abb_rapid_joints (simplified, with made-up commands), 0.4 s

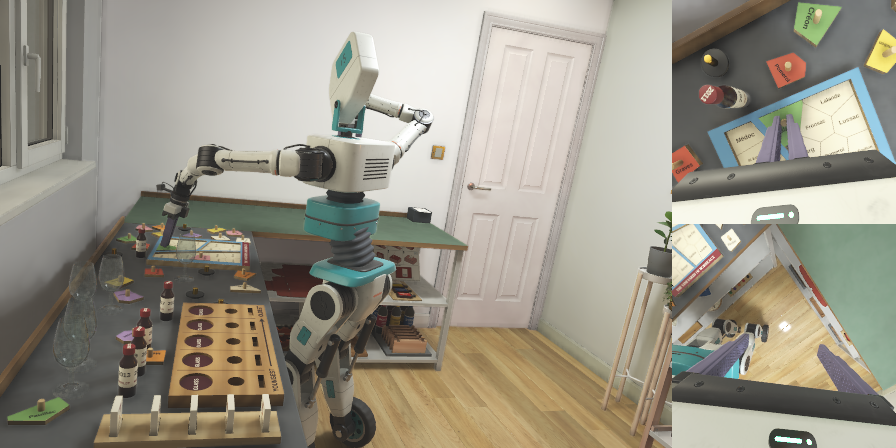R joints 17 124 12 115 -46 101 -152, 281 -373 423, 0 0 -100, 0 -100 0, 128. L joints 85 29 -112 59 -94 60 -116, 635 283 42, 21 11 -97, 48 -88 0, 11. Torso joints 373. Base. Camera -868 1524 614, 51 -83 -22, -83 -54 13
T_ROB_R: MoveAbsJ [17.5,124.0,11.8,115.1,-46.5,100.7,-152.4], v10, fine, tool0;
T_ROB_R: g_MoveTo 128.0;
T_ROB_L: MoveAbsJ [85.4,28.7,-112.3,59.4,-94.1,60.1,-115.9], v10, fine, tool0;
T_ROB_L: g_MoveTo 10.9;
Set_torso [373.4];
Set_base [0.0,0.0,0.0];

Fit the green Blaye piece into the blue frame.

T_ROB_L: MoveAbsJ [85.1,28.6,-112.3,59.1,-94.1,59.9,-116.1], v10, fine, tool0;
T_ROB_L: g_MoveTo 30.9;
Set_base [-0.1,0.0,0.0];
